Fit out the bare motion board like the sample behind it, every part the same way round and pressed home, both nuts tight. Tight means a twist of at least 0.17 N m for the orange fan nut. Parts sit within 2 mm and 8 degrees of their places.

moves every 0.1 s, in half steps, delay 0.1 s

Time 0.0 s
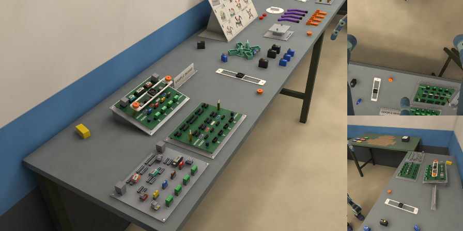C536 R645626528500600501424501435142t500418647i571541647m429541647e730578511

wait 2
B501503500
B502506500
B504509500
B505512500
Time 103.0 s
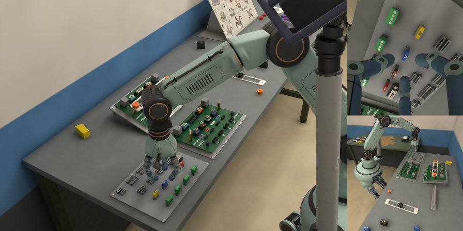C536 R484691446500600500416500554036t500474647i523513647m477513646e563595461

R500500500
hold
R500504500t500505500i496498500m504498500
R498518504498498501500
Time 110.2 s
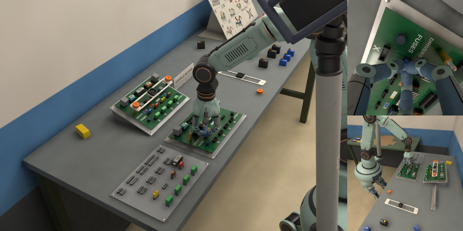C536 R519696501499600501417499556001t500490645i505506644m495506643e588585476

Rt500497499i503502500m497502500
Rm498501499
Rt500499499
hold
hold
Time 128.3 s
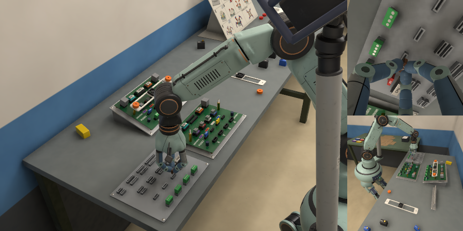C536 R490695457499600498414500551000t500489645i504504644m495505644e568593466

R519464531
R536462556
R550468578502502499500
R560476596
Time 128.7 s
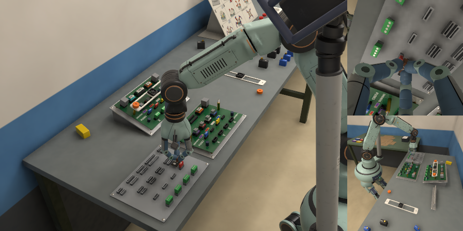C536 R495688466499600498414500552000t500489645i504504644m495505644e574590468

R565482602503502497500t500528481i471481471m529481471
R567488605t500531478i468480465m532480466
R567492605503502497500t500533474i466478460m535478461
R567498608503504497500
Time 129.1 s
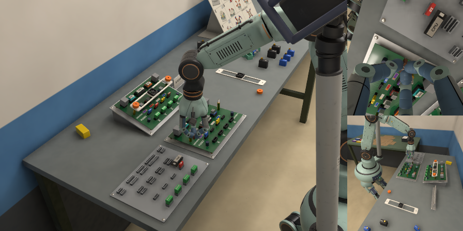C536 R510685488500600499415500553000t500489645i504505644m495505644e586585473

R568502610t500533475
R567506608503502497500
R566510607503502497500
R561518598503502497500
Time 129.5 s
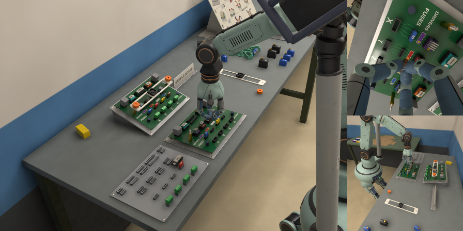C536 R525685512501600500416500555000t500489645i504505644m495505644e593583476

R555524587503502497500
R539532562
R521536535
R507524515t500531478i467479464m533479465
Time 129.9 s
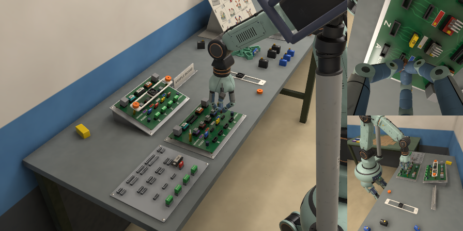C536 R535691528502600501417501556000t500489645i504505644m495505644e593584480

Rt500526483i472482472m528482473
Rt500524485i475483476m526483477
R499500498
hold
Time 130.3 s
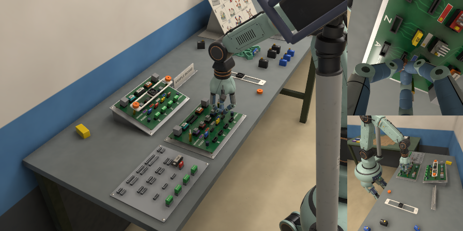C536 R535693529502600501417501556000t500489645i504505644m495505644e592585481

Rm526483476
R500502500503500500500
R502506499
R503508497503498500500
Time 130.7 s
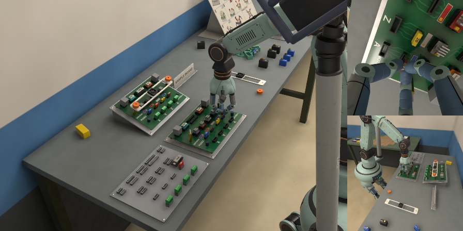C536 R535693529502600503417500556000t500489645i504504644m495505644e592585481

R502510499
R500512500
R500516500t500528481i471481471m529481471
R500522500t500531478i468480466m532480467
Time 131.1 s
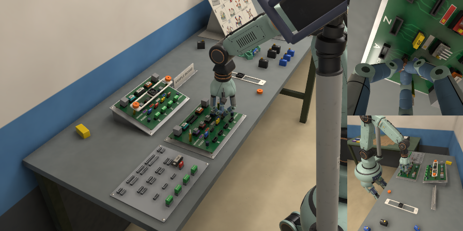C536 R536695529501600504416499555000t500489645i504504644m495505644e592585481

R500530500t500533474i466478460m535478461
R500530500i466478461
hold
R500518500t500532476
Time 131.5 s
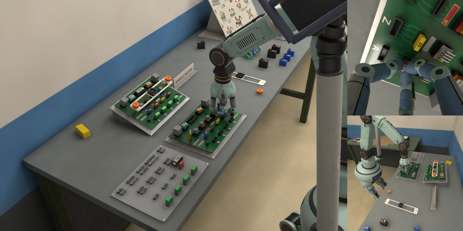C536 R536696529501600504416499555000t500490644i504505644m495505644e591585482

R500510500
R500502500
R500498500
R500496500
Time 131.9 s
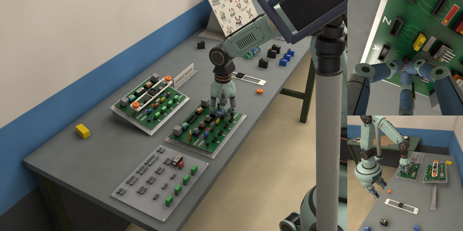C536 R536696529502600504416499555000t500490645i504505644m495505644e592585482

Rt500528480i470480468m531480469
Rt500527482i471481471m529481472
Rt500530479i468479466m532479467
Rt500533475i466478460m535478461
Rt500518489i480487483m521487483
Rt500500499i499500500m501500500
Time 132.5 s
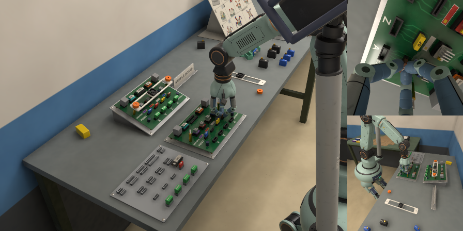C536 R536696529502600503416499555000t500489645i504505644m495505644e592585482

Rt500498500i502501500m498501500
Rt500496500i503502500m497502500
R500500500t500492500i509504500m492504500
Rt500490500i510504501m491503501
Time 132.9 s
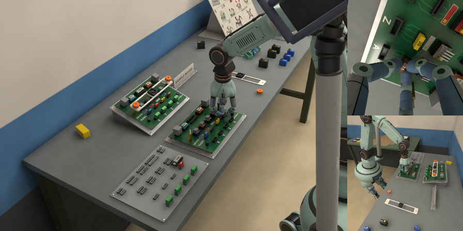C536 R536696529502600504416499555006t500486645i507506645m493507645e592585482

Rt500495501i509504502m491503502
Ri506502501
R497490497i503501501
R495470488
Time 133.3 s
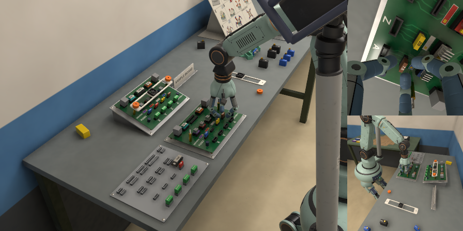C536 R536696529502600504416499555024t500478646i517511646m483510646e592585482

R485462466m499500500
R467468436i501500500
R454478411
R451486398497498500500
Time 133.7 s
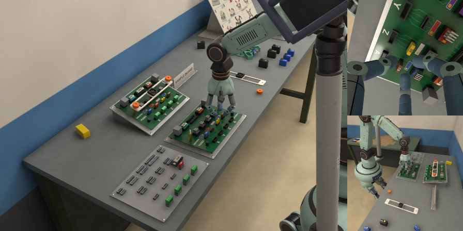C536 R532689521502600504417499555026t500479646i518511647m482511646e594583478

R449488392
R446490392
R446494392497498503500
R446498392
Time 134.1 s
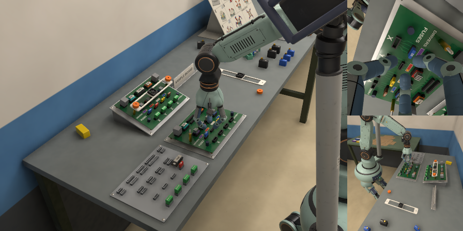C536 R520686498502600504416499554026t500479646i519511646m482510646e593582474

R446498392496498501500
R444498390
R446502389
R446502389497498500500
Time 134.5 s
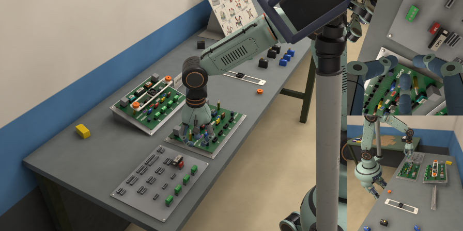C536 R509685474501600502415500553026t500479646i519511646m482510646e586584470

R446504392496498501500
R446506392
R448508395
R449510399498498501500
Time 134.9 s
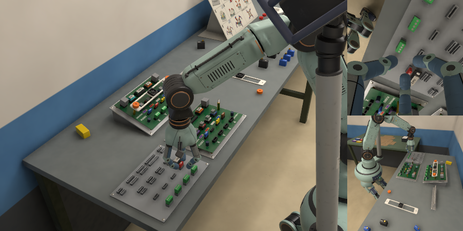C536 R497686450501600501415500553026t500479646i519511646m482511646e575588464

R456518417
R470524442
R483522467
R494510487497500503500
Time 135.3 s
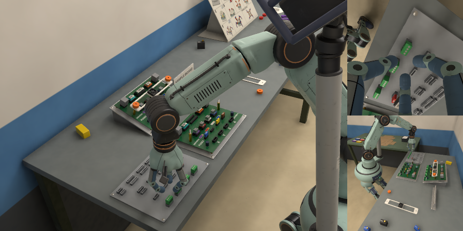C536 R488690432501600501414500552026t500479646i519511646m482510646e564594456

hold
hold
hold
R499518498497498500500
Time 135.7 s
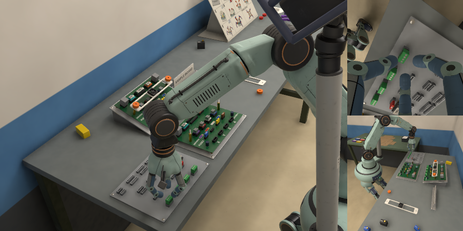C536 R487691430500600500414500552026t500479646i519511646m482510646e564595455

R499534498
R498534501
R500524500
R500514500
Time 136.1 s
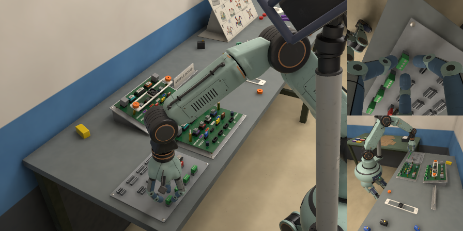C536 R486696430500600499414500551026t500479646i519511646m482510646e562596455

hold
hold
hold
Rt500504500i496498500m504498500
hold
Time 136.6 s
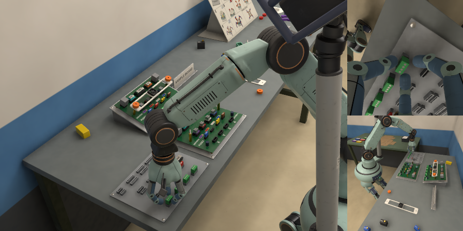C536 R486698430500600499414500551026t500479646i519511646m482510646e561597455

Rt500504500i496498500m504498500
Rt500504500i496497500m504498500
Rt500504500i496497500m504497500
Rt500499500i498499500m500499500
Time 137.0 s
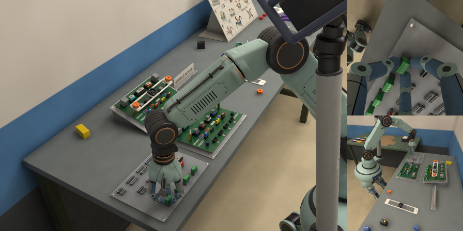C536 R486698430500600499414500551017t500483647i514508647m486508647e561597455

Rt500513493i483490489m517490489
Rt500527483i468482474m532482474
Rt500536473i461477459m538478460
Rt500532478i473480474m525481476
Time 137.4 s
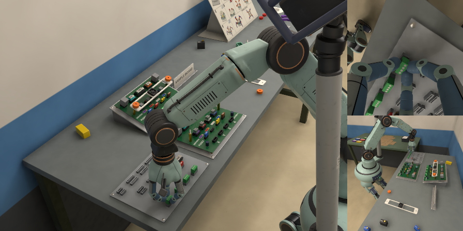C536 R487698430500600499414500551006t500485646i506507643m495507643e561597455

R500498500i471480471m528480472
R500492500i471479470m528479471
R500486500t500532478i471479469m529479470
R500480500i470478468m529479469
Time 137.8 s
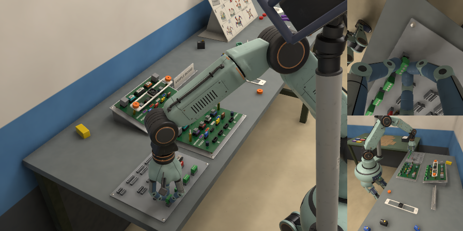C536 R487697430500600499414500551005t500485645i505507643m495507642e562597455

R500482500t500533477i469478467m530478468
Rt500533476i469478466m530478467
R500498500t500534475i468478465m531478466
hold
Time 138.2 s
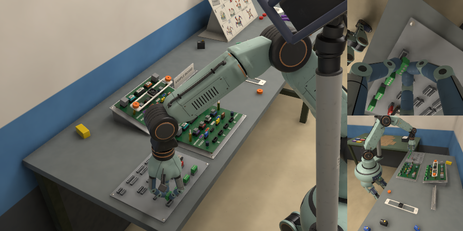C536 R487694430500600499414500551005t500486645i505507643m496507642e563596455

hold
R509486514t500533476
R517474530
R531474552
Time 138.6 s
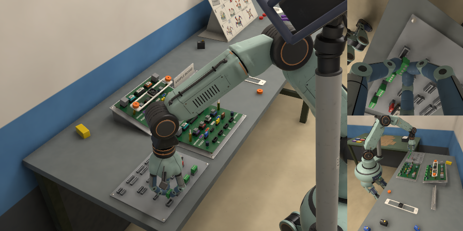C536 R487693431500600499414500551005t500486645i505508643m496508642e564595456

R542480572
R549484587
R554488596502500499500
R557492599
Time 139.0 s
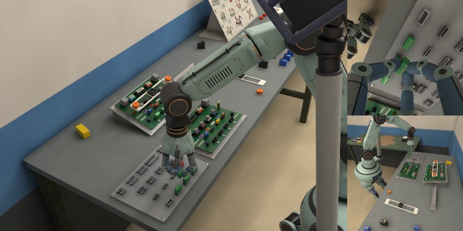C536 R497688448499600499414500551005t500486645i505508643m496508642e574589463

R557494599502502499500
R558498597
R557500599503500497500
R557504599503500497500
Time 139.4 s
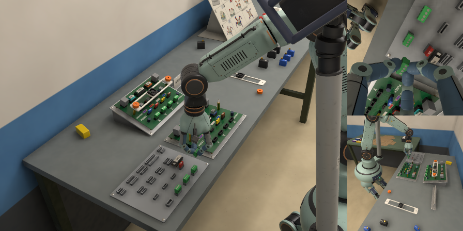C536 R510687470500600499414500552005t500486645i505508643m496508642e586584469

R555506597
R552510590
R543514576
R528520552503502497500
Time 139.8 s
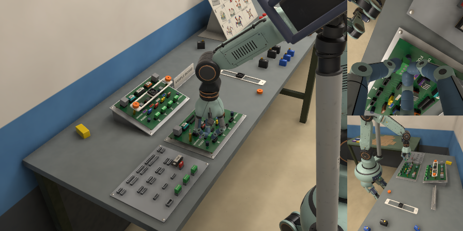C536 R522689490500600499414501552005t500486645i505508643m496508642e594582472

R516524531
R506518513
R503506503
hold
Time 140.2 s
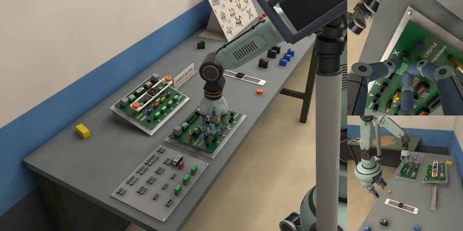C536 R525693496502600500415501552005t500486645i505508643m496508642e594582474

hold
R500504500
R502506499501500502500
R502508499
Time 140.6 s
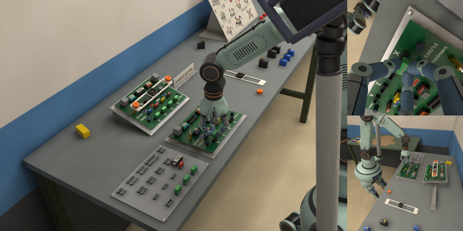C536 R525693496502600501415501552005t500486645i505508643m496508642e594582474

R500510500
R500514500
R500518500
R500526500
